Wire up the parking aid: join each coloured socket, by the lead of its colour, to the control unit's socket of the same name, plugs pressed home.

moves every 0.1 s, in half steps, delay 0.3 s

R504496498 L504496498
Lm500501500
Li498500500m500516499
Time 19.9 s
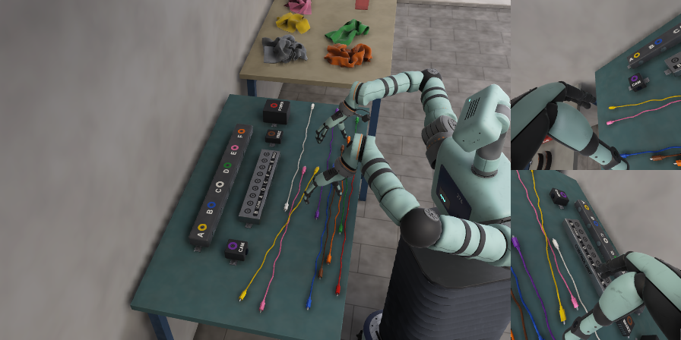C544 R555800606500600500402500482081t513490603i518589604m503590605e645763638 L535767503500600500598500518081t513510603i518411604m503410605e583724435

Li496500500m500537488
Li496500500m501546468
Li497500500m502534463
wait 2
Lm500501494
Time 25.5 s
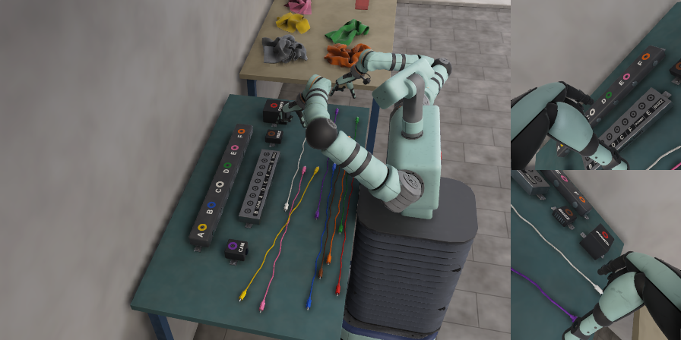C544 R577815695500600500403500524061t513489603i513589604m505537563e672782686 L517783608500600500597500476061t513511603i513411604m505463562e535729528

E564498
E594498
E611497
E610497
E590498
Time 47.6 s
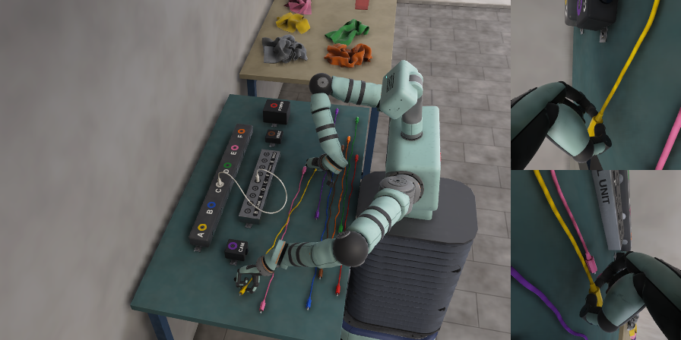C544 R543846616523582552410498543003t515528590i515549591m505537553e547762638 L471846475471582451588502453003t515472590i516452591m505462552e549761451

R484440467472498511500 L503438545533492494500
R479442466470498512500t501508497i502492496 L502440549533492494500
R475446465470496514500t501510496i502490495 L502444551533492494500
R468450463470496514500t501512494i502489493 L503448553533490492500
R464456462470498512500t501513493i502487492 L502454557535490491500
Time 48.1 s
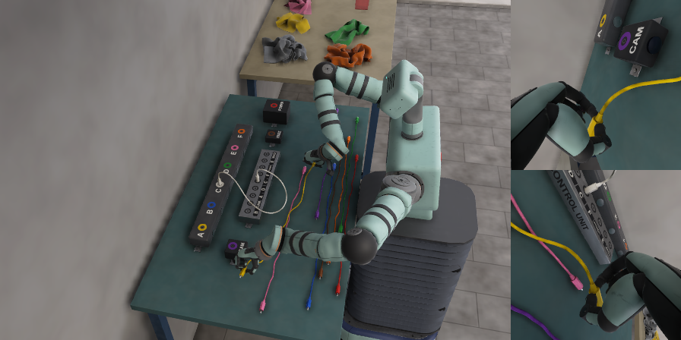C544 R539833607514593534409499542003t515528590i515549591m505537553e551754645 L472833486478593471591509460003t515472589i516452591m505462552e553757449

R460462463468498512500t502515492i503486491 L501458562535492493500
R456466464468496514500i503485491e503534528 L501460562533492494500e489486513
R453468462470496514500 L503462563533492494500e485486516
R453470462470498514500 L501464564533492494500
R453470462468498514500 L495466563533492494500
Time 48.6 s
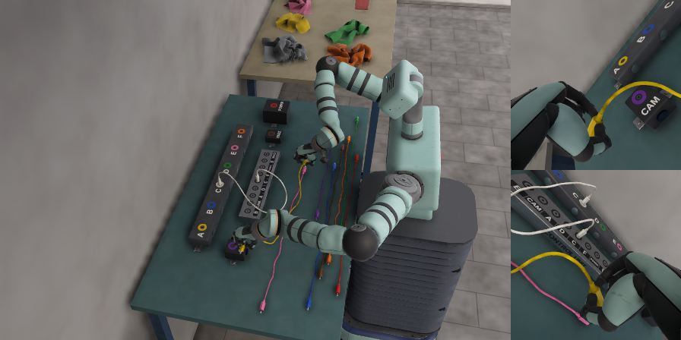C544 R528822595502600506408500539002t515528590i515549591m505537553e555753654 L472820502486599502595514471003t515472589i516452591m505462552e554754450

R454472464468496514500 L484470562533492494500
R451474467468496514500 L473474558535492491500
R445478470468496514500 L459480551535492491500
R440484476468496514500 L447488544533492494500
R436488483468498514500 L439494538534490496500
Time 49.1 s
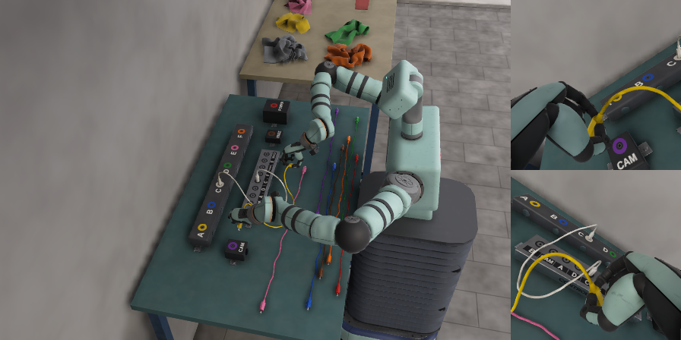C544 R514814584491597477407500537002t515528590i515549592m505537553e554762658 L470812520491594532598514484003t515472589i516452591m505462552e549751454

R436492489468498514500 L435498530534490496500
R435498494468496514500 L435498529533492494500
R434506498468496514500 L435498529533492494500
R436518501468498514500 L437506528534490496500
R443532502468498514500 L438516526534490496500
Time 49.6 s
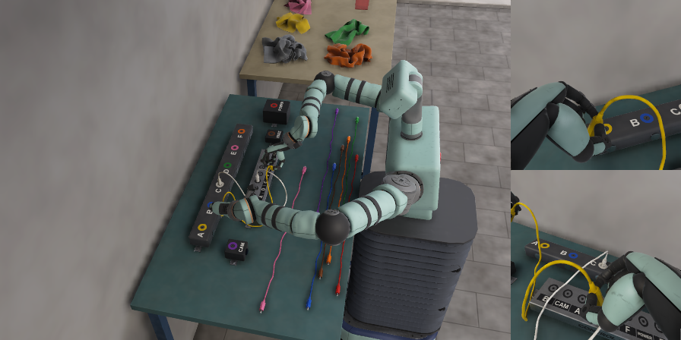C544 R495810577481585450406499535002t515528590i515549592m505537553e554774660 L453810532494580560599510496003t515472589i516452591m505462552e538754463

R457550500468496514500 L446532524533490494500
R473564500470496514500 L459548518533490494500
R490560502474498511500 L478556510530492495500
R500554502478500510500 L492556502526494496500
R504548501485500506500t501513493i503487491m500501499e519552495 L500550500516494498500
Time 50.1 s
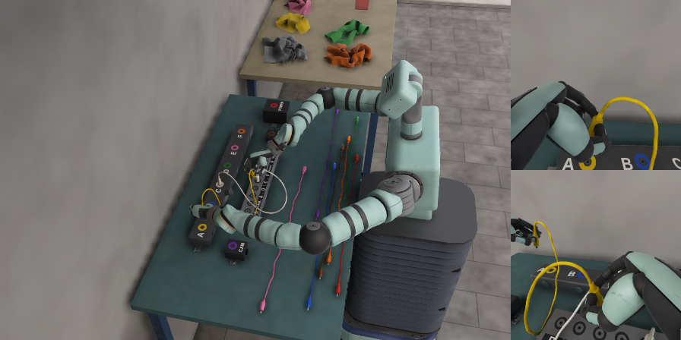C544 R479818577474564428405497532002t515528590i515549592m505537553e556793661 L436815540493557582600503506003t515472589i516452591m505462552e528775471

R506544500t501514493i503486491 L504546499508496500500
R504536501499500502500t500510495i502490493 L504536501
R502528501t500506498i501493496 L503528503e502542518
R502514501 L503514503
hold
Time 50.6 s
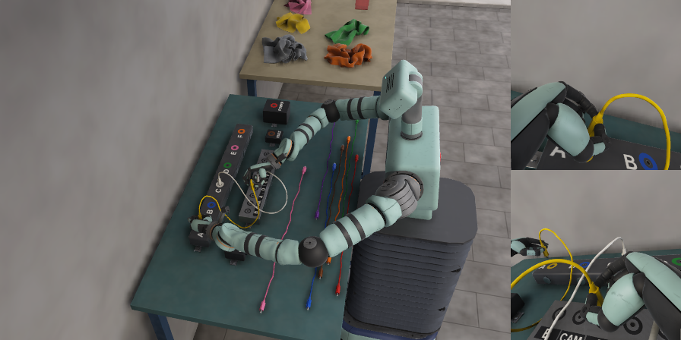C544 R478832577471552420405496532003t515528590i515549592m505538552e561809661 L434829541491543590599498511003t515472589i516452591m505462552e527796475

L502496501
hold
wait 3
R500498502494498500500 L502498501502500501500t503486493i503515490
R500500502487500499500 L503502503505500503500
R500504502487500499500 L503506503
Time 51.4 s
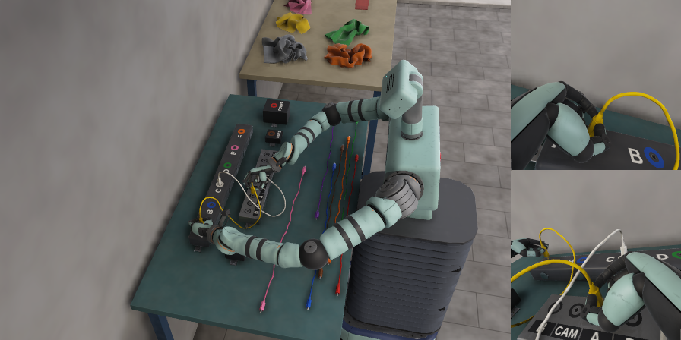C544 R478835577471552420405496532004t514528590i515549592m505538552e563813660 L434832541491543590599498511003t515472589i516452591m505462552e528801476

R500506502491500498500t501508496i502492495 L503506503502500501500
R502508501494498500500t501510495i502490494 L502508501
R502510501t501511494i502489493 L502508501
R503508503t502513494i503487492 L503506503494500500500
R501508504498500500500t502514493i502486491 L503504503487500499500
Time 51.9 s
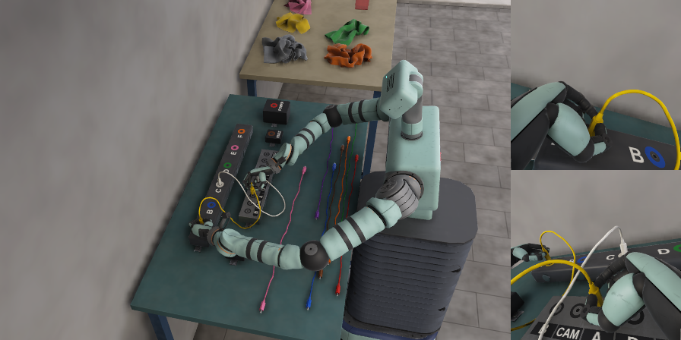C544 R478836576471547416405499532003t514528590i515549592m505538552e564815659 L433834541490540591599499511003t515472590i515452591m505462552e529804478

R501506504t502515492i502486491 L502504501
R501506504 L502506501
R501506504
hold
L504502501498500500500
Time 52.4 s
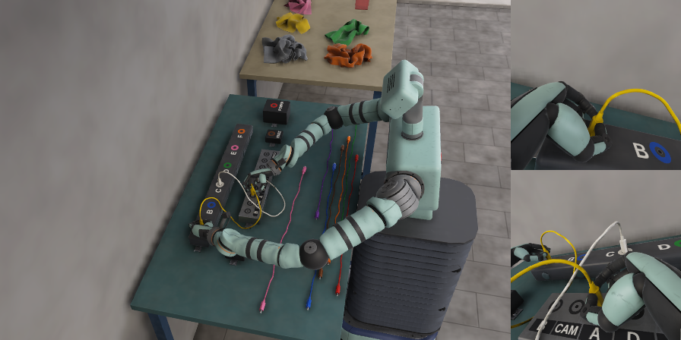C544 R478838576471546416405499532003t515528589i516549591m505538552e564817659 L433836541490545589599500511003t516472589i515452591m505462552e528803478

hold
hold
hold
hold
hold
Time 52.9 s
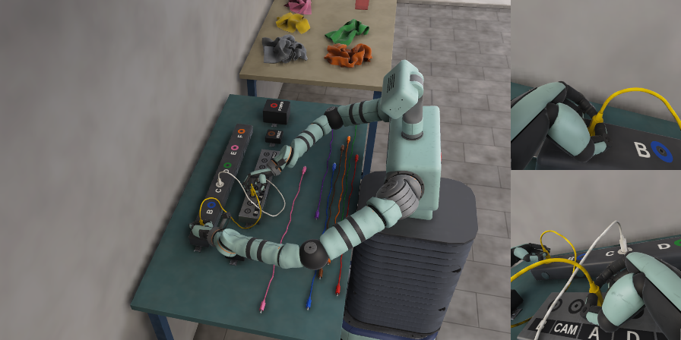C544 R478838576471546416405499532003t515528589i515549591m505538552e564817659 L433836541490545589599500511003t516472589i515452591m505462552e528804478

R503504503i503485490 L504504501t501485493i504516489
R503506503t502516492 L504506501
R503512503 L504510501
R501516504i503484489 L502514501
R499520502 L502518501
R499522502 L502522501
hold
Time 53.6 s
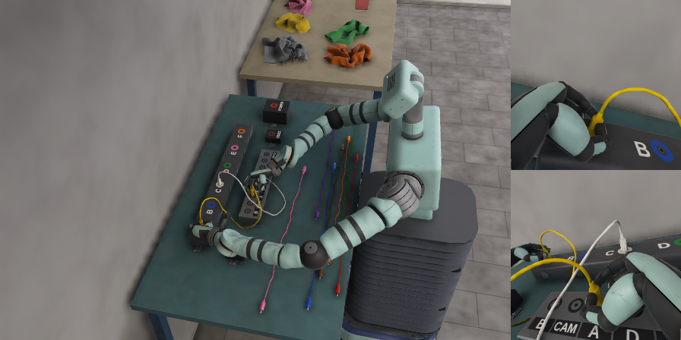C544 R478839576471546416405499532002t516529589i516549591m505538552e565817658 L433836541490545589599501511003t516472589i515452591m505462552e528804479

hold
Lt501484492
hold
Rt500512494i502488493 L502512501t501488494i503513492
R500506502t500504498i501495498 L502504501t500496498i501505498
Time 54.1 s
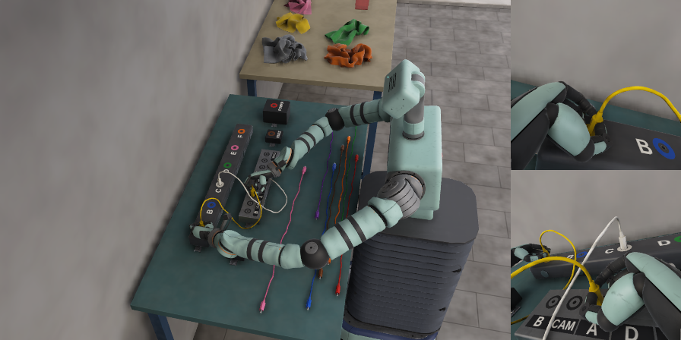C544 R478840576471545416405499532002t516529589i516549591m505538552e565818658 L433838541490545589599501511002t516472589i515452591m505462552e528806480

R500498502t500499500i499500500 L502496501500500500500t500501500i500499500
R502494500500498500500t500499500i500501500 L502494501t500502500
R502492501t500499500i500502500 L502490501t500502500i500498500
R503476505t500498501i500502500 L504474499t500502500i500498500
R506458509t499496500i499504500e494470516 L506456492t499504501i499494500m500501502
R510450516504500499500t499496500e489454523 L508446484492502502500t499504501m500501505
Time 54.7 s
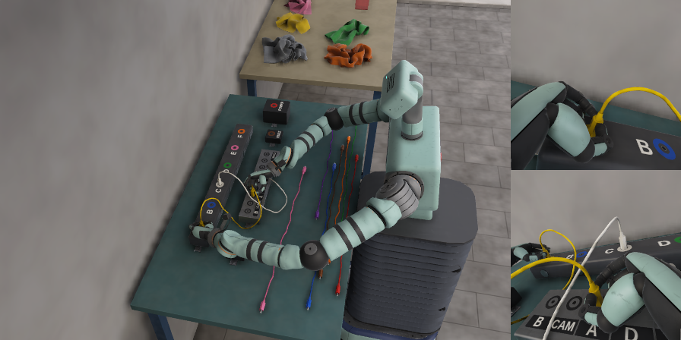C544 R478840576472546416405499531005t516527589i516550591m505538552e565818658 L433838541490545589599501511005t516474589i515450591m505462552e528805478

R512452522512500497500t499498500i499504500m500499504 L508442475484502502500t499502501m500502506
R511450526521500495500m500498506 L508438465476504502500m500501506
R512448530529498491500t499500501m500498506 L510436456470506503500m500500505
R515448535533498490500m500500506 L511440446466506502500
R515448537534500489500m500500504 L516446440466504502500e515432476
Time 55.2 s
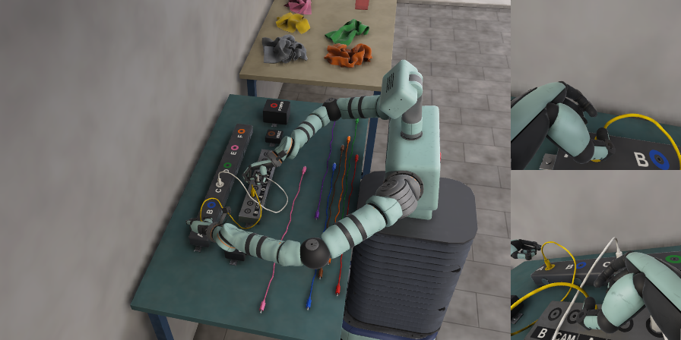C544 R479830580472551419405498532012t515522590i515555591m505538555e563809664 L434826536490552585599503510012t515478590i514444591m505464558e528794473

R518450539534500489500 L528458439466504502500m500500501e520438472
R524454539534500489500m500500501 L538470439466506502500
R534462537533500490500m500500501 L547480439464506503500
R542472535533498490500 L552488442464506503500
R547480534534498487500e510440506 L554492445466506502500
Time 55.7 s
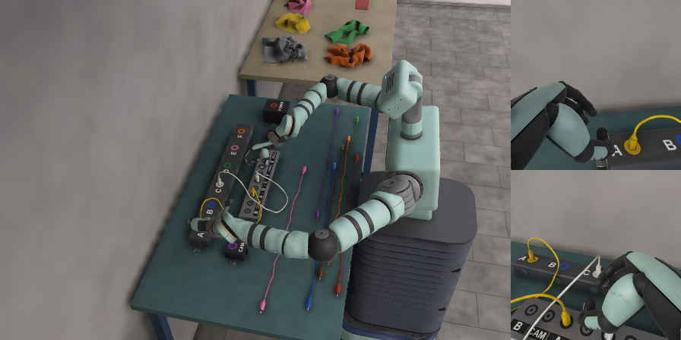C544 R483817591478576439405497531011t514522590i515556591m505536562e560785670 L439813520491576565600508504012t515478590i514444591m505464562e533775464

R551486531534500489500e509444502 L556494445466506502500
R554494528534500489500 L556496445466506502500
R556500525534500489500 L557496447466506502500
R553506524534500489500 L554496445465506500500
R553512522534500487500 L554496445463506501500
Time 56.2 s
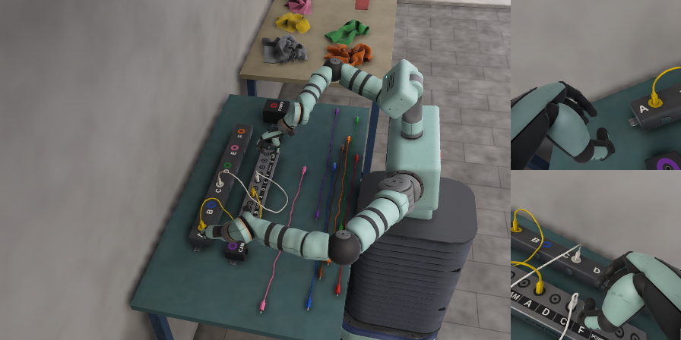C544 R495812601486593466405497530011t514522591i515556591m505536562e563768673 L453812502491592537599511496012t515478590i514444591m505464562e545764453

R553518522532500488500 L555496447464506503500
R550524520533500490500 L555500447466506502500
R548532517534500489500 L555508447466506502500
R545538516534500489500 L553518448466504502500
R541540517534498489500 L548534453466504502500
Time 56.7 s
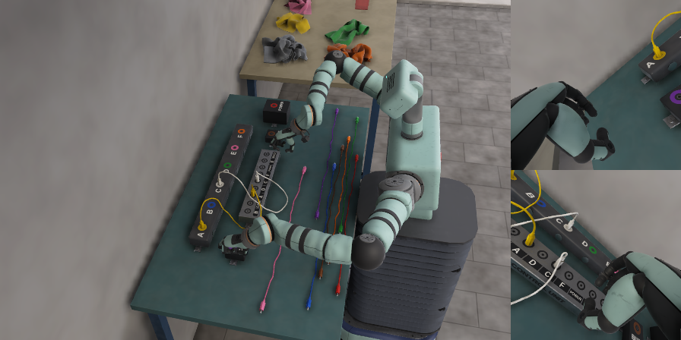C544 R510816608496600497404497529011t514522591i515556591m505536562e564759671 L467812485489599505599511487012t515478590i514444591m505464562e558759446

R537542516533500490500 L542548461466506502500
R536546514533500490500 L534560469465504500500
R534548514534500489500 L527566477465504500500
R532550513533500490500 L524570482466506502500
R530548511531500490500 L523566484468506504500
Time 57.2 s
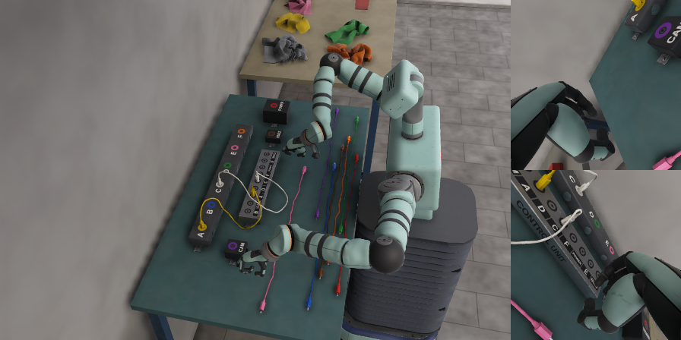C544 R521827614505596528404497528011t514522591i515556591m505536562e559756663 L480822471486595473597508479012t515478590i514444591m505464562e569757442

R522540507525500492500 L519556487474504502500
R516532506517500494500 L514544490480502503500
R514528505510500498500 L511534493
R512524505 L509524496
R507514504 L508512498
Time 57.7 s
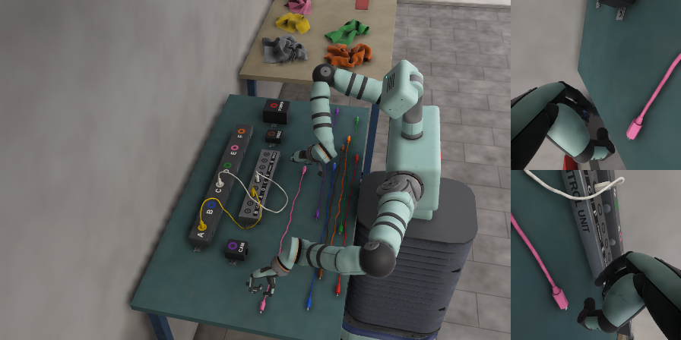C544 R529840617513583554404498526011t514522591i515556591m505536562e551758649 L485839465482583448596503473012t515478590i514444591m505464562e564761442

hold
hold
hold
R504516499 L504514499498502499500
R506532499 L506532499498504499500
R504534499498498500500 L504536501
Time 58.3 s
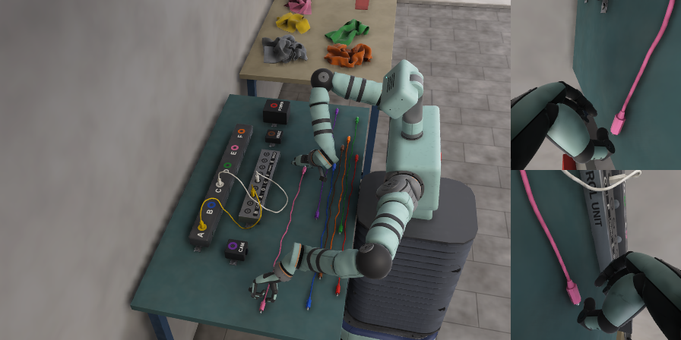C544 R530844618513582556404497526011t514522591i515556591m505536562e549762645 L486844464482582446596503473012t515478590i514444591m505464562e562764442

R502530500 L503530503e481510507
R502518501 L503516503
hold
Lt501500501
R502500501
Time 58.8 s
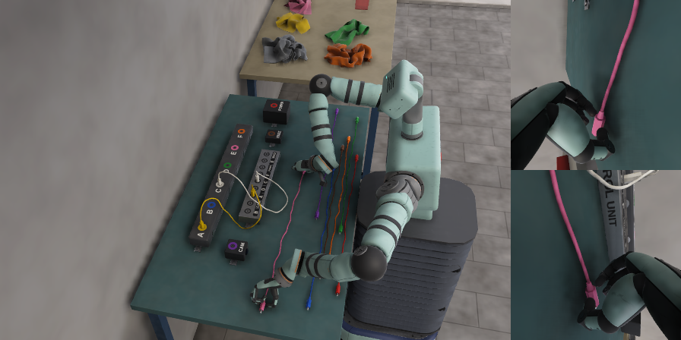C544 R530852618513582556403498526011t514522591i515556591m505536562e548768644 L487852463482582445596502471012t515478590i514444591m505464562e559767443

Rt501502501i500498501 Lt501498501i500502501
R502496501t501504501i500496501 L502496501t501496500i500505500
R502494500 L502494501
R500494502t501503500i501495500 L502494500t501497500i501505500
Ri501494500 Li501505500
Rt500502500i501494500 Lt500498500i500505500
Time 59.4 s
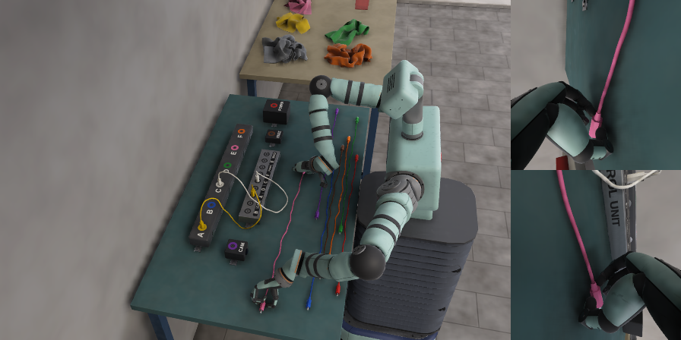C544 R531852617513582555403498526009t514524590i514555592m505536562e548768644 L487852464481582445596502471009t514476590i514445592m505464562e559767444

R504494499t500500499i500497498 L503492503t500499499i500503498
R504486499t501507495i502492494m500500498 L503484503t501493496i502507495m500500498
R502478501t502514492i503487491m500500497e504492507 L502476501t502486492i503512491m500500497
R502464500t502515492i503487491 L503464503t502485492i503513492
R501452498t502517492i503485491m500500497 L503450505t502484492i503515491m500500497
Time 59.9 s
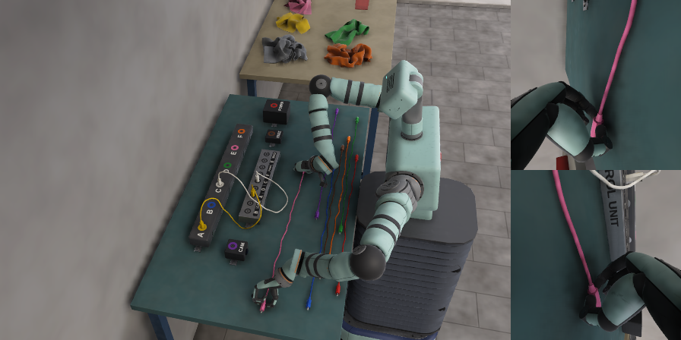C544 R531852617513582556403498526004t515526591i515549593m505536562e548767644 L487852464482582445596502471004t514474591i515451592m506464562e559767443

R501448498t502517491 L503446505
R501448498t501513494i502488494m500500497 L503448505m500500497
R500458498t500508496i501492496 L503458505
R500472500i500493496m500500497 L503470503
R502486500 L502484501t501484491m500500498
